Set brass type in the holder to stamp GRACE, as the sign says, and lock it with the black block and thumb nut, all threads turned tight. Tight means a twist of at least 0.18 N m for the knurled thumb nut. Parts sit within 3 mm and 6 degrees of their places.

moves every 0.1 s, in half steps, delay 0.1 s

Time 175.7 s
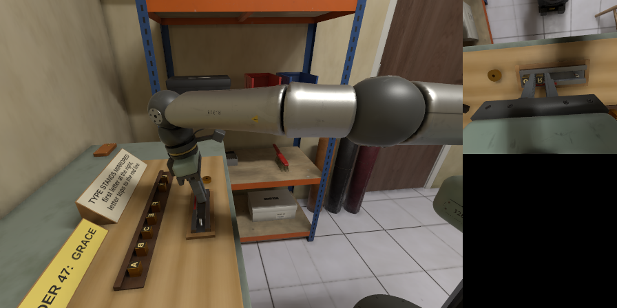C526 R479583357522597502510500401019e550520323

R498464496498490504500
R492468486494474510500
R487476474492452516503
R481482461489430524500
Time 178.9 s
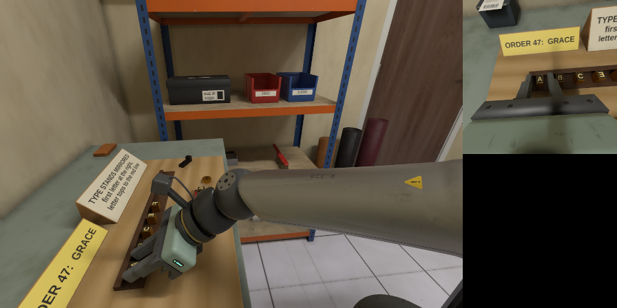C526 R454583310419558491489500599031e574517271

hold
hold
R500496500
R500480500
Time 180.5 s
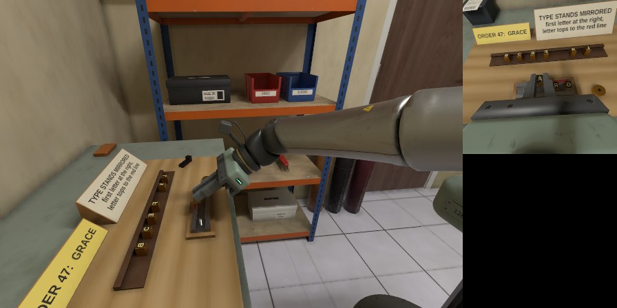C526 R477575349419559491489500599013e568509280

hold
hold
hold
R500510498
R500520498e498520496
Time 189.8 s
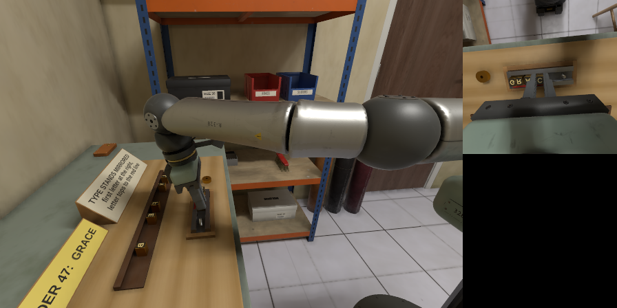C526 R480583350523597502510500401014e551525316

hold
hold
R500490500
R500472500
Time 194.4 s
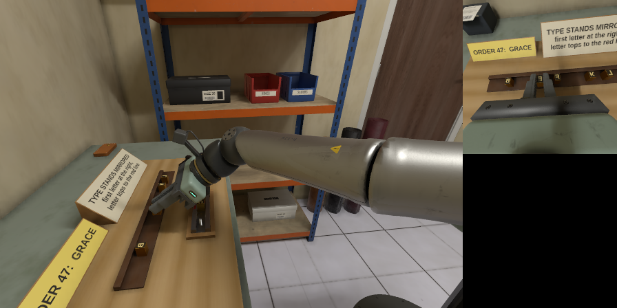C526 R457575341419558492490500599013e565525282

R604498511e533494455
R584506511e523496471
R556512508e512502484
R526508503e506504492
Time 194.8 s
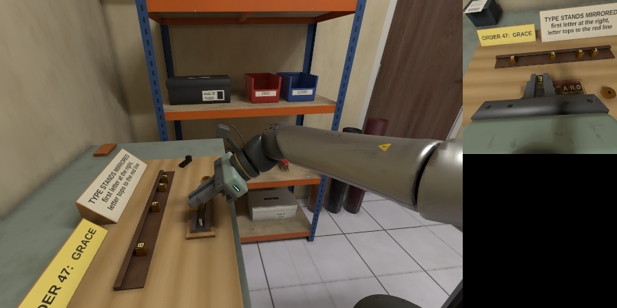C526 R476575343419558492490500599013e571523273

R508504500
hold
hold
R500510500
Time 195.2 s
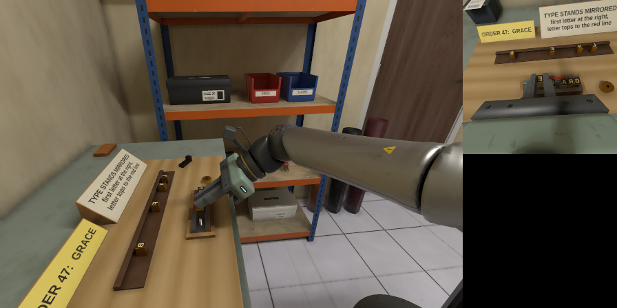C526 R478575343419558492490500599013e572524272

R500520500
R500522500
R500520500
R500516502
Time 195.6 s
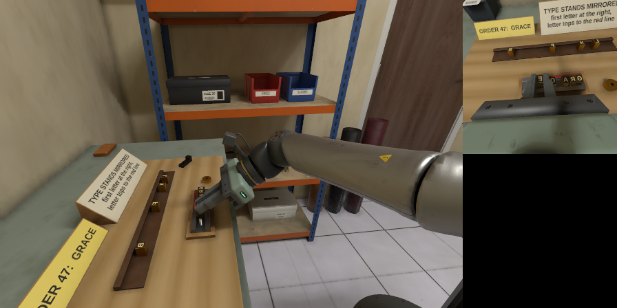C526 R478579343419558491490500599013e571525272

R500510504
R500506510
R500502514
R500502514
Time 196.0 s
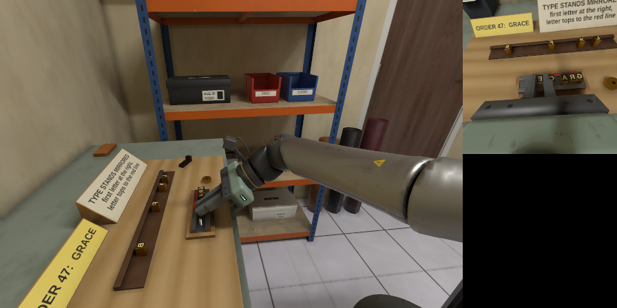C526 R478581345419558492490500599013e571527273

R498502510
hold
R500500502
hold
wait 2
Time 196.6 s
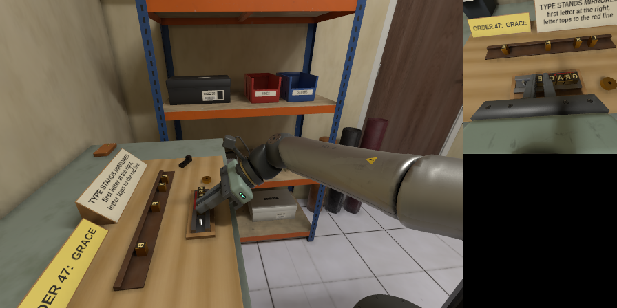C526 R478582347419558491490500599013e569527275

R500500500500500500510
R500500500500500500505
hold
hold
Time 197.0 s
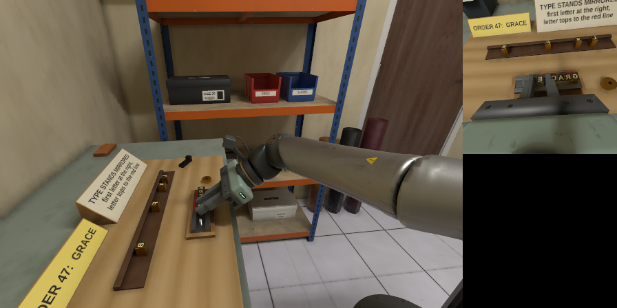C526 R478582347419558491490500599018e569527275

R500490500
R500472500
R500468492
R503482480
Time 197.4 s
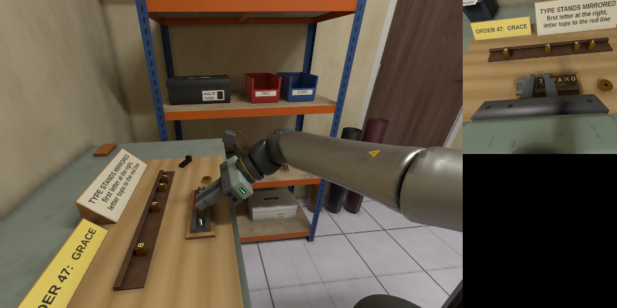C526 R478578347419558491490500599018e570525275

R503498476500500500482
R503508480
R502514486
R500518494e504518494
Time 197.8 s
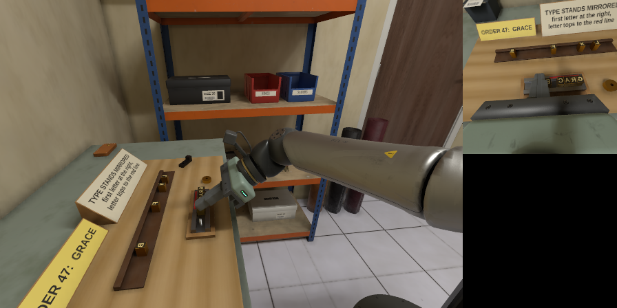C526 R479578342419558491490500599000e572524272

R500518500
R500514502
R500508508
R498506516
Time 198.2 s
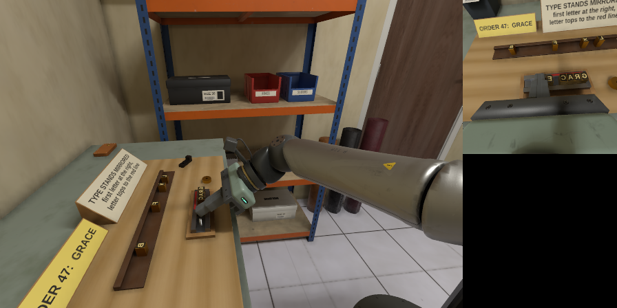C526 R479581342419558491490500599000e572527271

R497502518
R500500514
R500500510
R500500508
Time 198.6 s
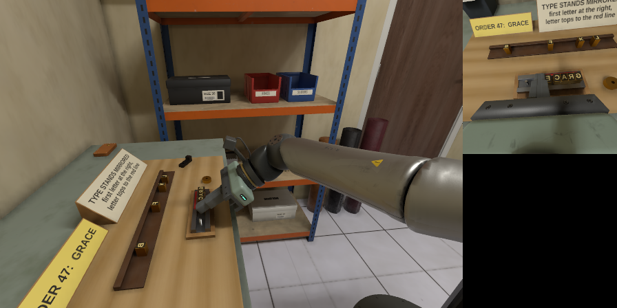C526 R478582345419558491490500599000e570527274

hold
hold
hold
R500496498
R500490494
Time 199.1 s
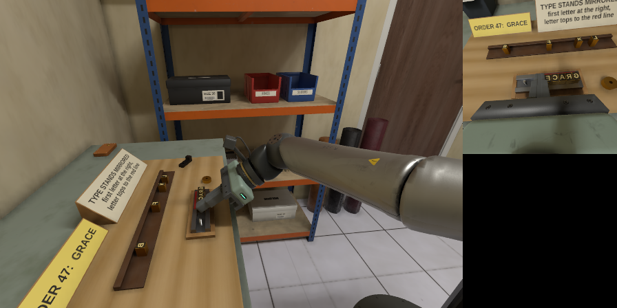C526 R478582346419558491490500599000e570527274

R500476494
R498464500500500500510
R493466520500504498507
R489476544500510498500
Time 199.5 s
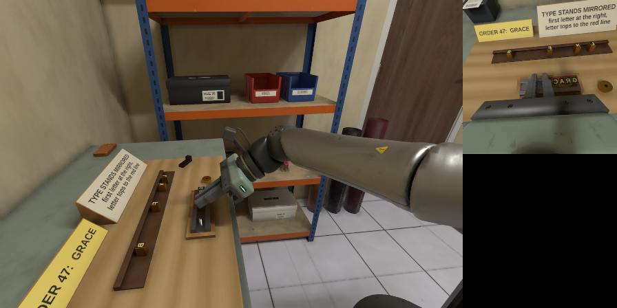C526 R478576346419558492490500599010e571524274

R480486575500516496500e471498539
R471490599500520496512
R467496615500524496500
R466498619500524498515
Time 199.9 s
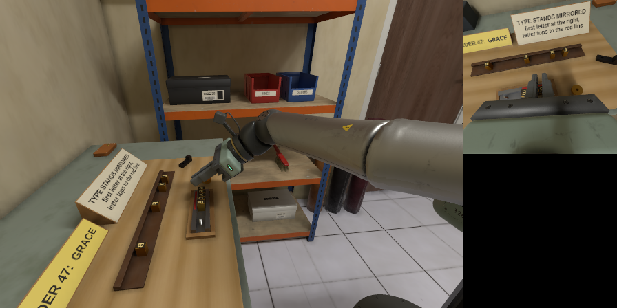C526 R473573364420560502503500600016e564522283

R468498619500524500500e462508577
R468500621500526500506e466512579
R466502619502526500500e470512581
R466504617502526502505e473510583
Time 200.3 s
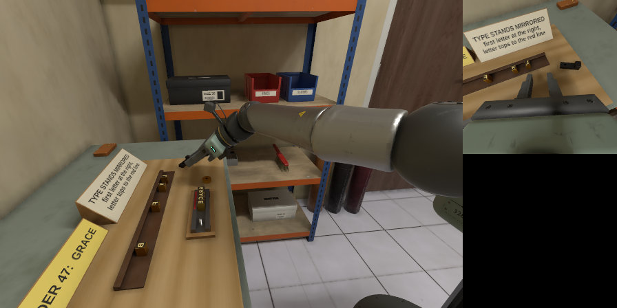C526 R466573391423561517522500598029e556523300

R469510611502524504500e477518583
R473518601502522504500e484526576
R480526571500514502500
R489528540500508502500
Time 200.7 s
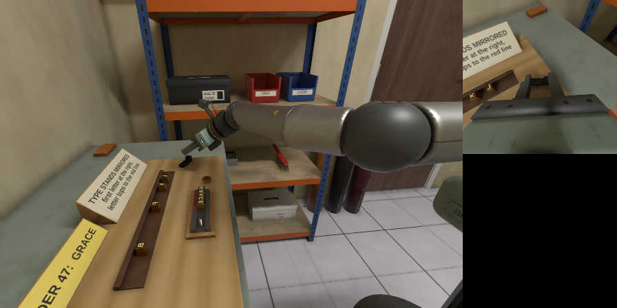C526 R459576414426560531538500592034e551527318

R496520516
R498506502502502502503
hold
R500500498500500500500
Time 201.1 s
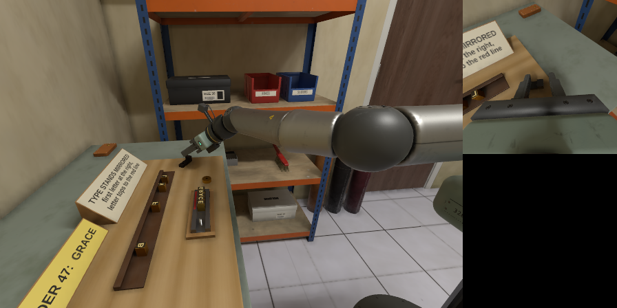C526 R458579417426559533541500591037e550529323

hold
hold
hold
R498508500
R498518500
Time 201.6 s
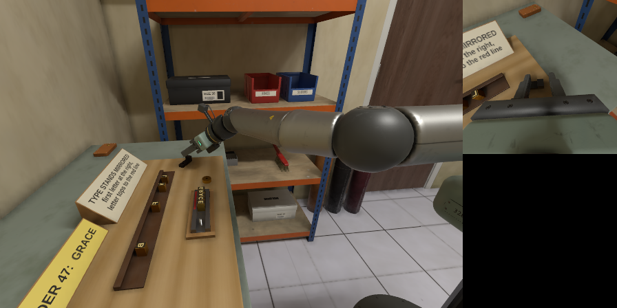C526 R458579417426559533541500591037e550529323

R500522500
R500518500
R500512500
R500506500500500500471
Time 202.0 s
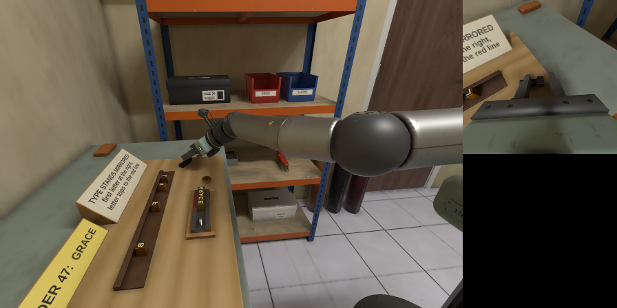C526 R458583417426559533541500591037e550532323

R500502500
hold
hold
R500498500
R500482500
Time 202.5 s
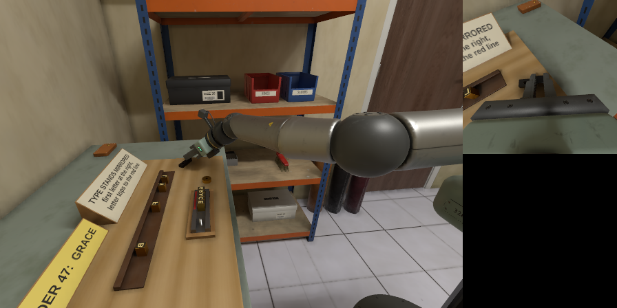C526 R458584417426559533541500591014e550532324

R502462494
R507454470500496498500
R510460442500492498500
R515470414500486498500e514478428
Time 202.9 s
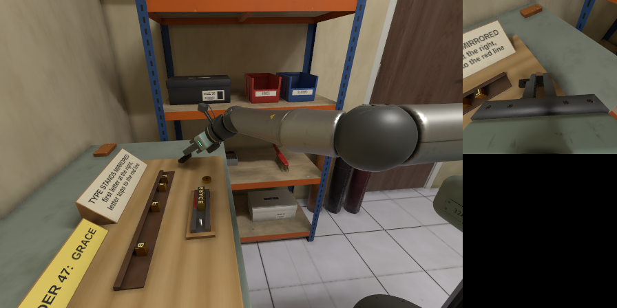C526 R459577414426559532539500592015e550527321

R519478397498484498500e518482421
R519488389498482496500e525484417
R519494387500482496500e526488421
R521498387500482498500e532490419
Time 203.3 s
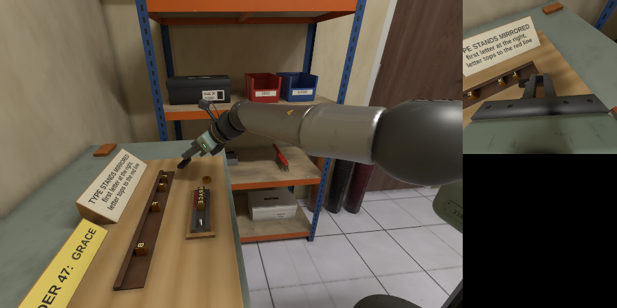C526 R462572393424561523528500596015e554523304

R521498385498482500500e536492421
R521500385498482500500e540494423
R521500387500482500500e540494431
R519500387500482500500e546496429
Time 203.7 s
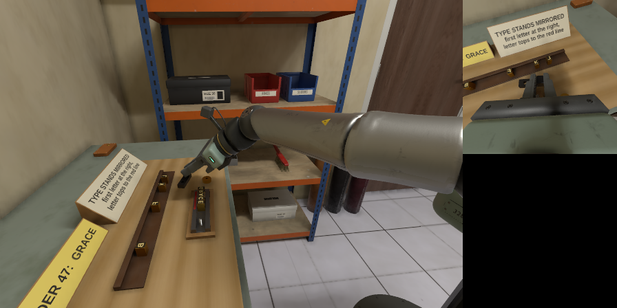C526 R467572368422561512515500599015e562521286

R519502387500482500500e548498433
R521506385500482502500e550500437
R521510387500482504500e550504443
R519518395500482502500e548510449
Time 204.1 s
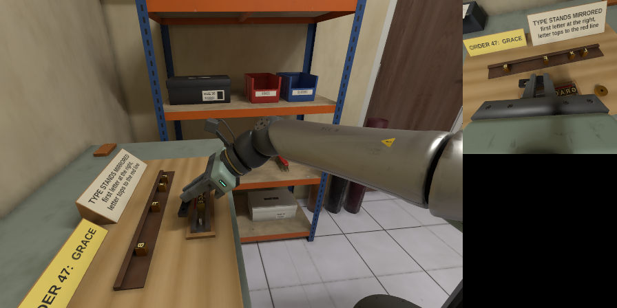C526 R472572342420561501502500600015e573521271

R519524409500486502500e541516459
R512528436498490502500e529520473
R507530466500494502500
R502524486
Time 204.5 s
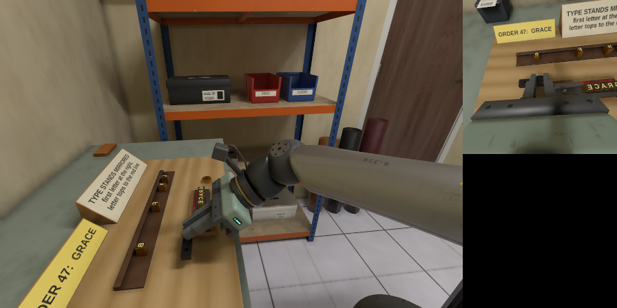C526 R476577323420559493491500600015e582524261

R500518496
R500516500
R500514502
R500510502
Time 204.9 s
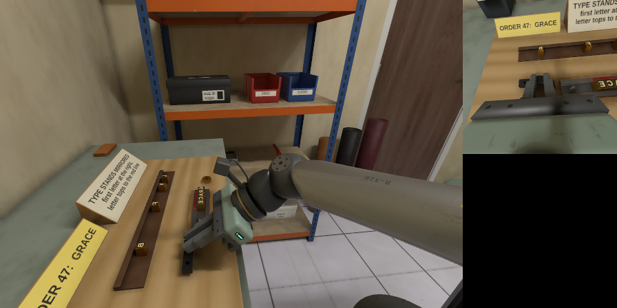C526 R476582321419559492490500599015e583527261

R500506500
hold
hold
hold
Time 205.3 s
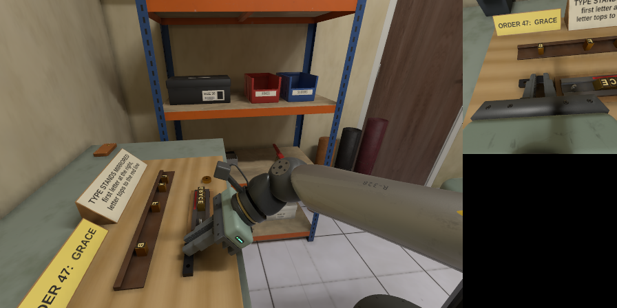C526 R476583321419559492490500599015e583528261

R500500502500500500516
hold
R500500500
hold
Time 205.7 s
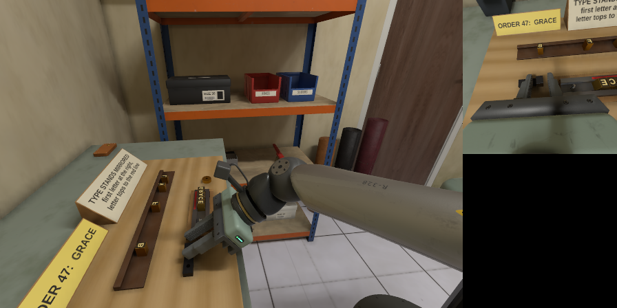C526 R476583321419559492490500599031e583528261

R500490500
R500474500
R500468498504496492500
R500478498515488478500
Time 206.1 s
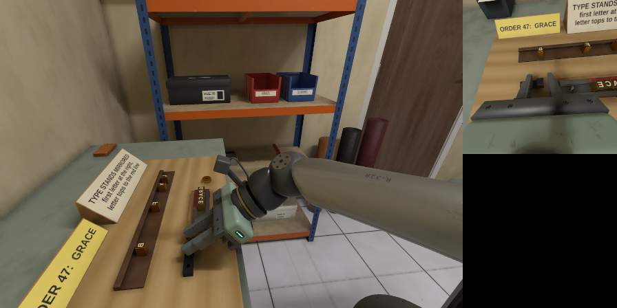C526 R476580321420559492489499599031e583526261

R500488498529476463505
R500494498540460445500e465482535
R502498500546444437500
R506502504546430439500
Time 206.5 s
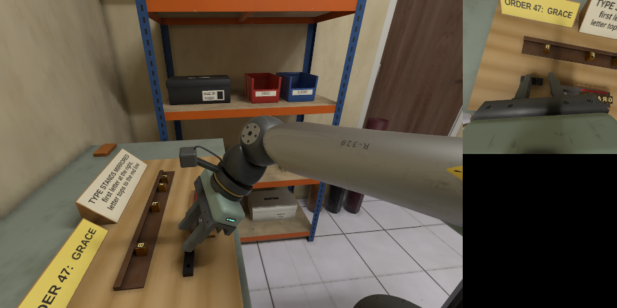C526 R476577320445583493463484592036e579520265

R506500502542416447500
R504500502533406457500e454506559
R504502500523404467503
R502506500515408472500
